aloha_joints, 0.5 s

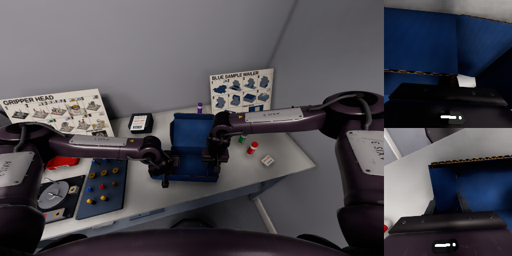R joints 93 29 -115 107 -66 -4 169, 411 -99 26, -1 1 -100, 4 100 1, 43. L joints 78 40 -110 119 -55 -53 155, 451 107 20, 56 -3 -83, 5 100 0, 2. Torso joints 766. Base. Head 0 49. Camera 133 1 624, 66 0 -75, 0 -100 0
[1.370, 0.690, -1.918, 2.071, -0.956, -0.924, 2.700, 0.02, 1.629, 0.510, -2.004, 1.870, -1.157, -0.062, 2.941, 0.39, 0.766, 0.000, 0.000, 0.000, 0.001, 0.852]

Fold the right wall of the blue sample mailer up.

[1.368, 0.694, -1.940, 2.068, -0.912, -0.941, 2.672, 0.00, 1.655, 0.537, -2.036, 1.890, -1.147, -0.059, 2.932, 0.00, 0.763, 0.000, 0.000, 0.000, -0.001, 0.850]
